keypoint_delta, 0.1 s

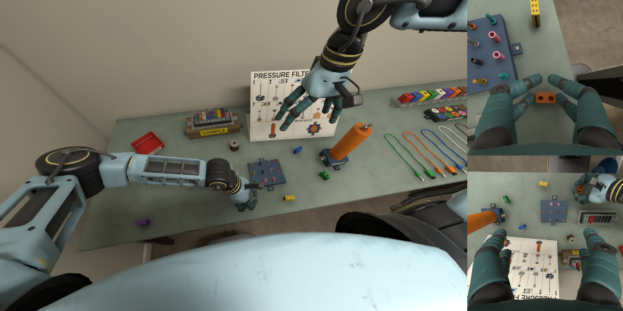R 185 288 292, 0 100 0, -98 0 -19, 112, tips 19 -66 131, 19 66 131, -19 66 131, -19 -66 131. L 63 574 167, 48 88 -4, -8 0 -100, 7, tips 19 11 128, 19 -12 127, -19 -24 131, -19 24 131. Base. Head -11 58. Camera 617, 0 85 52, 100 0 0

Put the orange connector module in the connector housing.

R500500500500500500500500500 L496474502498501479501501522t500511503i500490503m500502500r500498500 B500500500
